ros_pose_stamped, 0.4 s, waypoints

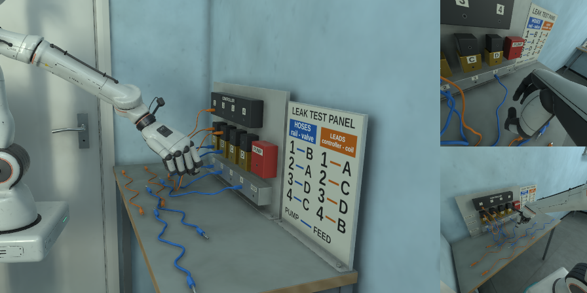R 585 34 94, 25 25 -93, 72 -69 1, 9, tips 25 45 155, 25 89 157, 9 62 105, -14 57 94, -30 55 85. Base. Camera 545 -1131 436, 12 97 -21, 99 -12 2
pose: {position: {x: 0.5846, y: 0.0335, z: 0.0939}, orientation: {x: -0.904, y: -0.387, z: -0.168, w: 0.068}}
gripper: {position: 0.0090}
thumb: {thumb_x: 0.0245, thumb_y: 0.0451, thumb_z: 0.1547}
index: {index_x: 0.0252, index_y: 0.0886, index_z: 0.1568}
middle: {middle_x: 0.0090, middle_y: 0.0622, middle_z: 0.1054}
ring: {ring_x: -0.0139, ring_y: 0.0571, ring_z: 0.0941}
little: {little_x: -0.0304, little_y: 0.0554, little_z: 0.0851}
base: {forward: 0.0000, left: 0.0000, turn_left: 0.000}

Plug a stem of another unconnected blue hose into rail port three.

pose: {position: {x: 0.5179, y: 0.0576, z: 0.0902}, orientation: {x: -0.786, y: -0.599, z: -0.123, w: 0.094}}
gripper: {position: 0.0095}
thumb: {thumb_x: 0.0246, thumb_y: 0.0447, thumb_z: 0.1549}
index: {index_x: 0.0251, index_y: 0.0888, index_z: 0.1568}
middle: {middle_x: 0.0089, middle_y: 0.0623, middle_z: 0.1057}
ring: {ring_x: -0.0138, ring_y: 0.0571, ring_z: 0.0939}
little: {little_x: -0.0303, little_y: 0.0555, little_z: 0.0847}
base: {forward: -0.0001, left: 0.0000, turn_left: 0.000}
